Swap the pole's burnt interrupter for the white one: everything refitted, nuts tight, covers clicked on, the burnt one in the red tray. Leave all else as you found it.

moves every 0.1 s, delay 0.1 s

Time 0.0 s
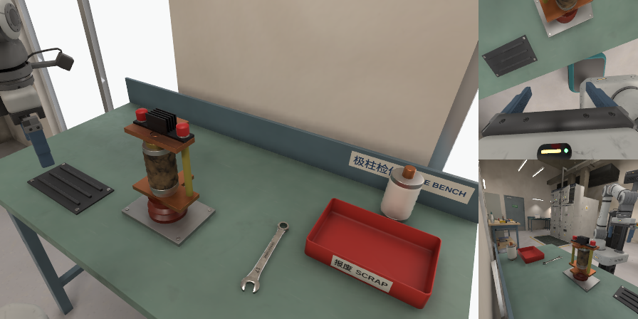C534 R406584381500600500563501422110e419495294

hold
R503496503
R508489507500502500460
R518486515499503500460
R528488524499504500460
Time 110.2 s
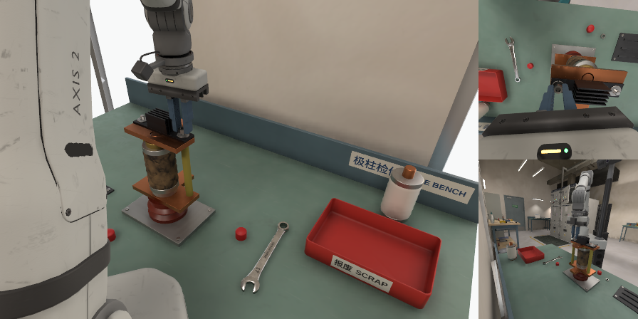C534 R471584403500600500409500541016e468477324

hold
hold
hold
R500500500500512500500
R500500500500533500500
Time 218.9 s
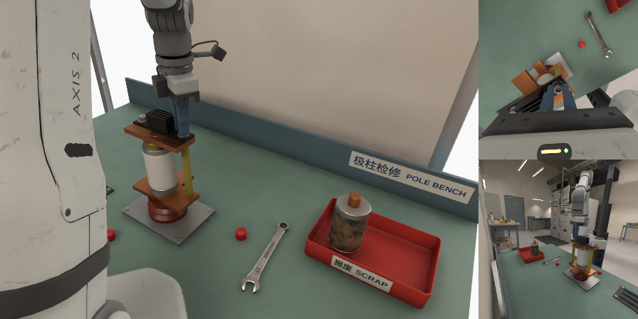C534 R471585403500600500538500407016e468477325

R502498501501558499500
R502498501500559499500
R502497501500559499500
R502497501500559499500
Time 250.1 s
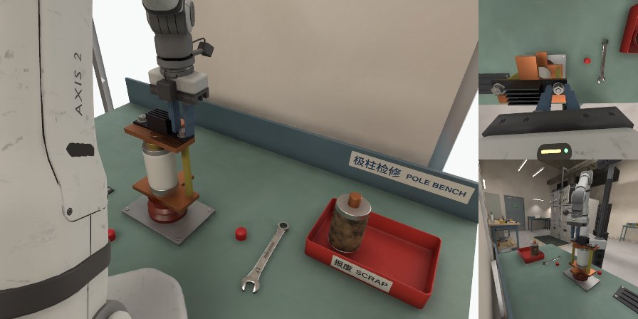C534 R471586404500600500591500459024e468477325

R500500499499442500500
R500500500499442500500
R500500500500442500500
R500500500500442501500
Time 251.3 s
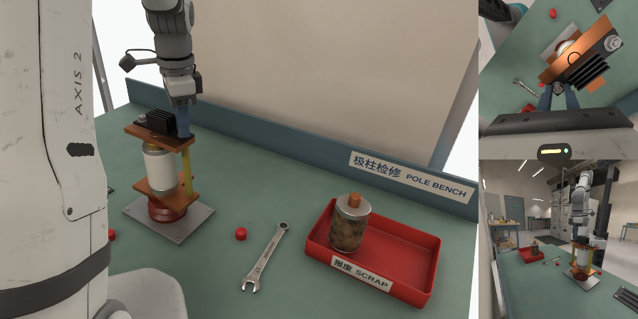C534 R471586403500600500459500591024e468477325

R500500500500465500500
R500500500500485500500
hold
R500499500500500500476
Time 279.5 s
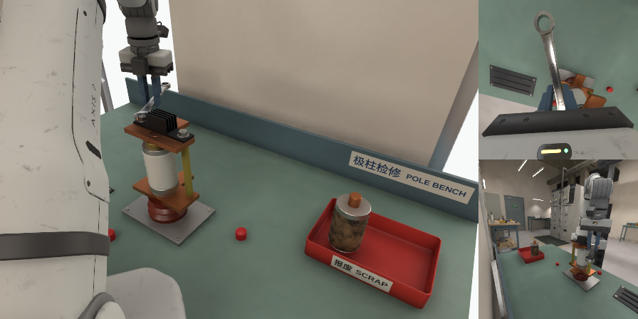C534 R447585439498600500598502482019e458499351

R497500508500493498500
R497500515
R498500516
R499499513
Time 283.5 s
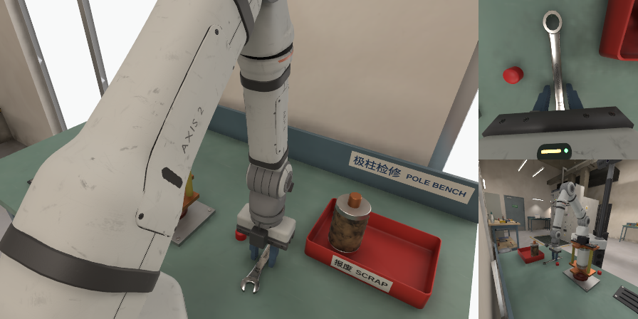C534 R515648371500600500588500453031e502501345

hold
R500491501500496500500
R498482503500490500511
R492478512500478500500
R485482521500468500500
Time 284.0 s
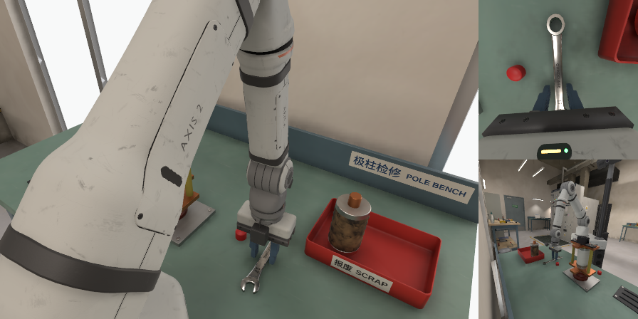C534 R515645371500600500591500458032e501499343

R482486528500462500500
R481487528500460500500
R481487528500460500500
R482489526500463500500
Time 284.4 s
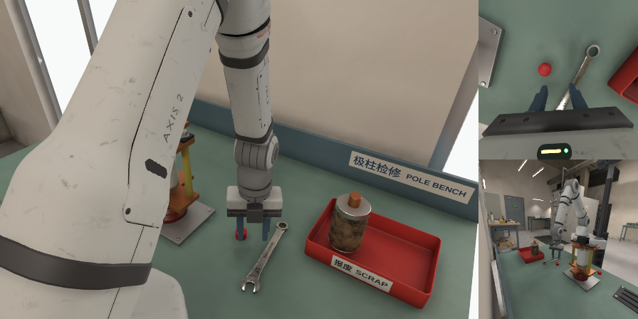C534 R508639380500600500600500506042e493496344

R487499518500472500500
R494508509500483500500
R499510503500492500500
hold
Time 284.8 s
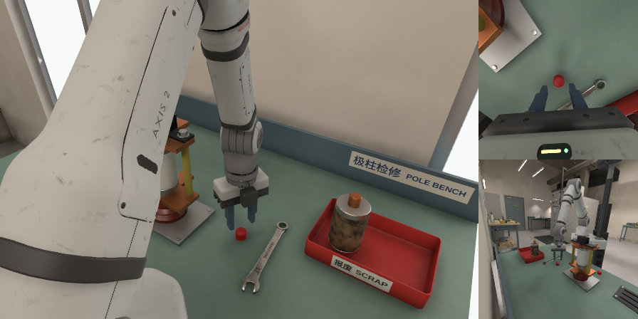C534 R502638388500600500589500545042e489497346

hold
hold
R500510499
R500520499
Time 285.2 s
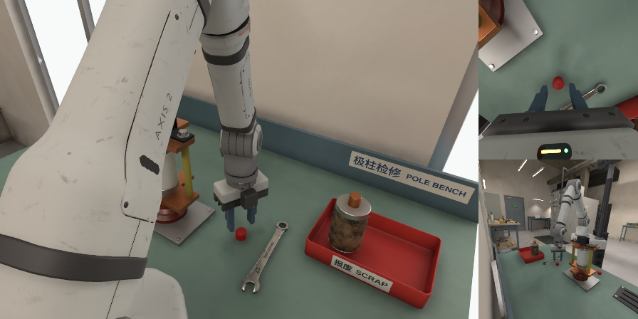C534 R502639388500600500588500547042e489498347

R500523499
R501517500
R500508499
R500503500
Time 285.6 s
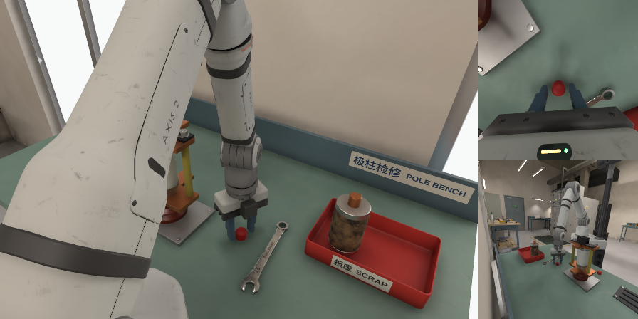C534 R502646388500600500588500547042e491503351

R500500500
R500500500500500500460
R500499500500500500460
R500500500500500500460
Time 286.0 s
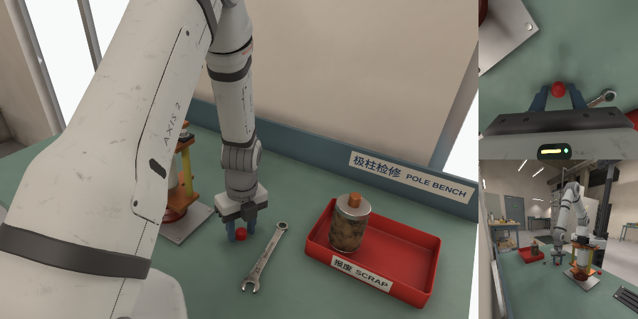C534 R502647388500600500588500547042e491504352

R500500500500500500461
hold
hold
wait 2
R499489501
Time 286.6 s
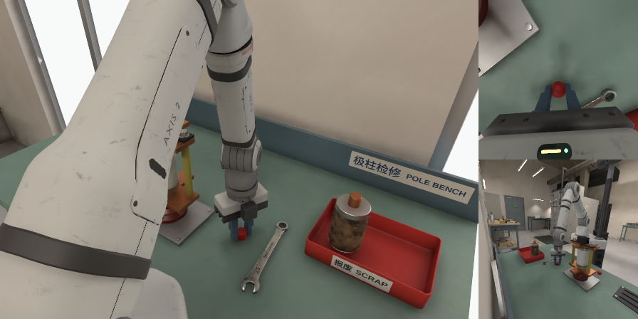C534 R502647388500600500588500547026e491504352

R497477501
R492464504
R487457505
R485451507
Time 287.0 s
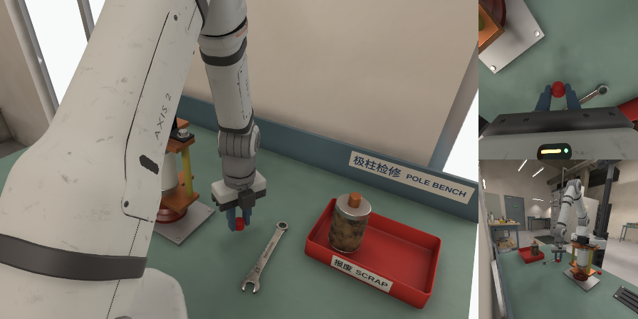C534 R500637389500600500588500547026e488498348

R485448506
R487447506
R488447507
R488448508
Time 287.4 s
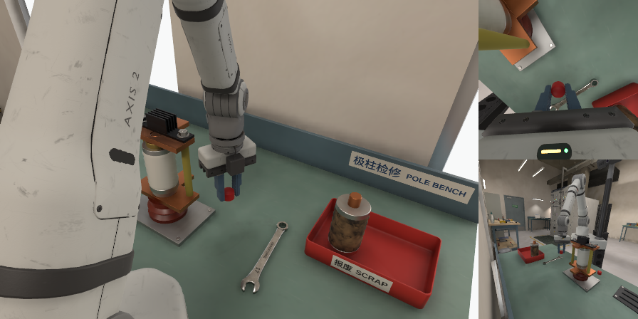C534 R495616391500600500588500547026e481486336

R486449508
R482450510
R478452512
R473456515
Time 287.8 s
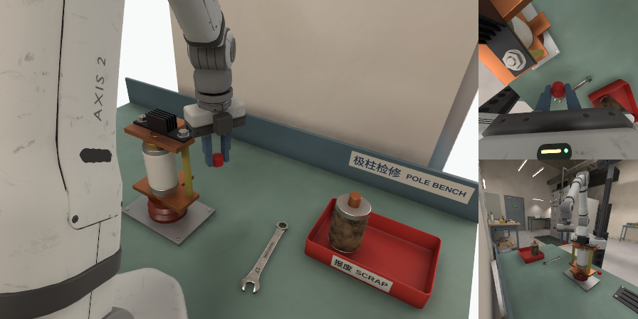C534 R488595394500600500588500547026e476478325

R470461517
R468468518
R469477517
R478492512
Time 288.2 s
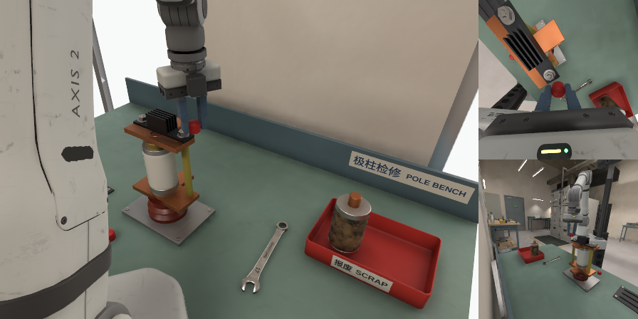C534 R476580401500600500588500547026e470475321

R488505506
R496508502
hold
hold
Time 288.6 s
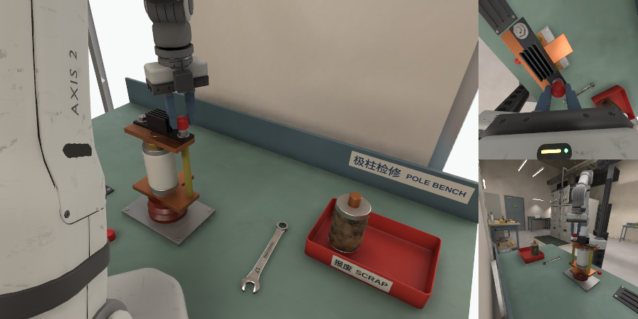C534 R471581403500600500588500547026e468476323

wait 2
R500504500
R500508500
R500509500
R500507500
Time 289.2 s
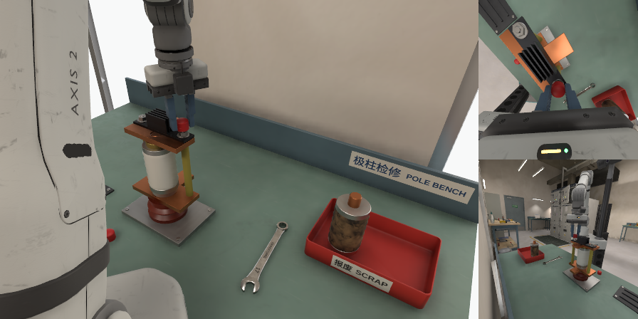C534 R471583403500600500588500547026e468477324

R500507500
R500509500
R500510500
R500512500
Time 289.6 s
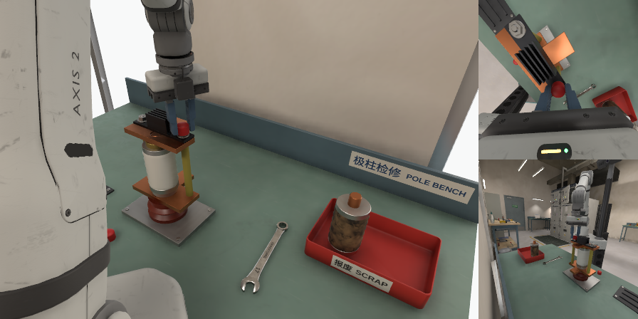C534 R471585403500600500588500547026e468477325

hold
R500512500
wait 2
R500504500
R500499500
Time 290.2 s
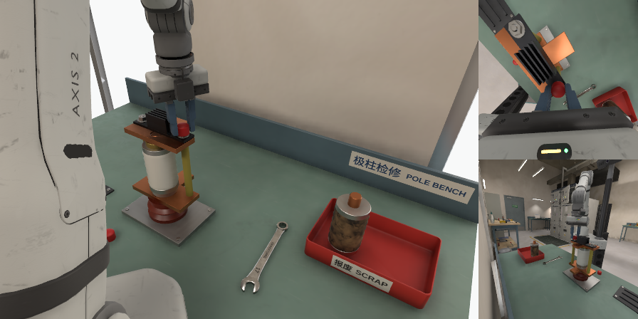C534 R471585403500600501588500547026e468477325

R500497500
hold
hold
R500497501500500500514
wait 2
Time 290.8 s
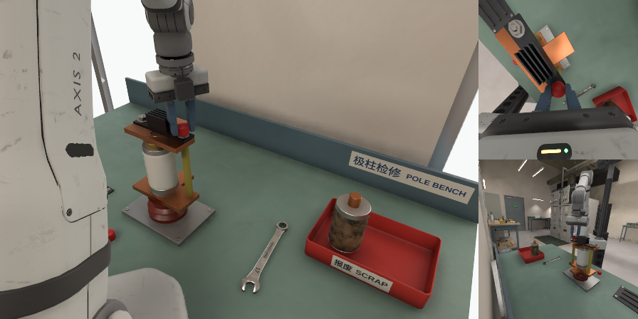C534 R471585403500600500588500547026e468477324

hold
hold
hold
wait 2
R500490499
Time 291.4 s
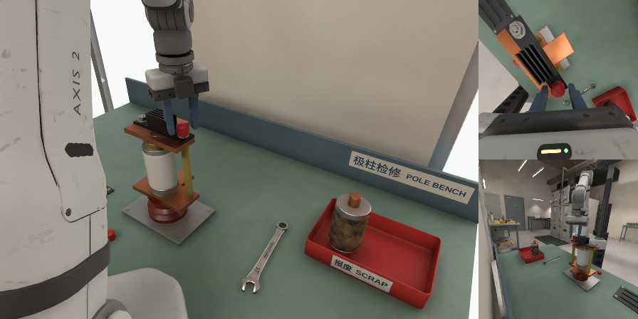C534 R471584403500600500588500547040e468477324

R499481499
R491478495
R480485489
R467496482
